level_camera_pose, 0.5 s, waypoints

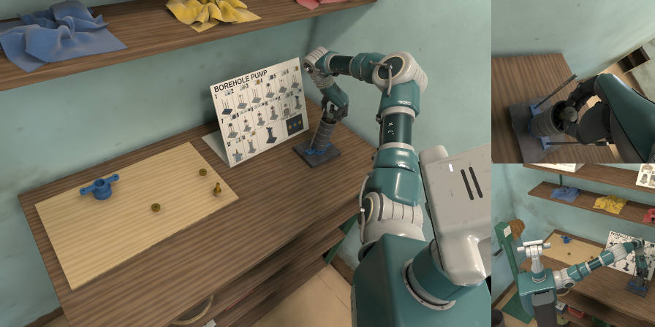R 388 698 935, 0 100 1, 96 1 -26, 19, tips 13 31 123, 24 64 124, 6 65 124, -9 40 63, -21 39 57. Base. Camera 886, 8 72 69, 99 -12 0
R597674484500600501596501474019t500500500i500500500m500500500r500500500l500500500 B500500500

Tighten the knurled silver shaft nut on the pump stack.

R597675484500600500581500442021t501499500i500501500m500501500 B500501500
